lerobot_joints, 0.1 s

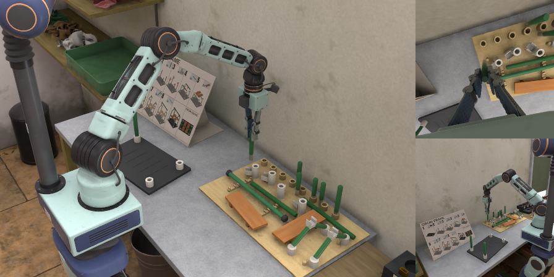R joints -19 45 -25 77 19 61 -9, 621 38 1017, 1 0 -100, 0 -100 0, 15. Torso joints 424. Base. Camera -367 -1116 2012, 47 68 -56, 82 -57 -1
{"j1.pos": -18.9, "j2.pos": 44.8, "j3.pos": -24.7, "j4.pos": 77.3, "j5.pos": 19.4, "j6.pos": 61.4, "j7.pos": -8.7, "grip.pos": 11, "t1.pos": 424.5, "forward.pos": 0.0, "left.pos": 0.0, "turn_left.pos": 0.0}

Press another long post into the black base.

{"j1.pos": -23.9, "j2.pos": 36.9, "j3.pos": -25.4, "j4.pos": 89.6, "j5.pos": 17.5, "j6.pos": 57.3, "j7.pos": -6.6, "grip.pos": 0, "t1.pos": 424.6, "forward.pos": 0.0, "left.pos": -0.1, "turn_left.pos": 0.0}
